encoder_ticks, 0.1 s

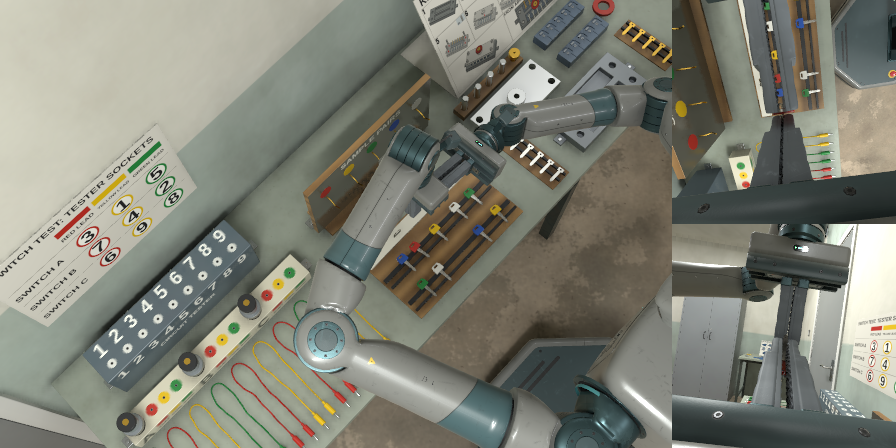R joints 52 37 -62 105 -9 33 78, 566 40 346, 0 95 31, 100 0 0, 6. L joints 101 26 -83 102 102 -99 -13, 569 79 323, 0 0 -100, -100 1 0, 1. Torso joints 748. Base. Camera 185 508 1813, 30 -19 -94, -71 -70 -8
2634,2469,1339,3241,1944,2419,2936,6,3199,2339,1101,3205,3211,918,1903,1,748,0,0,2048

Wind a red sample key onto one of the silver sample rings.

2535,2418,1422,3203,1985,2486,2855,0,3199,2339,1101,3205,3212,918,1903,0,748,0,0,2048
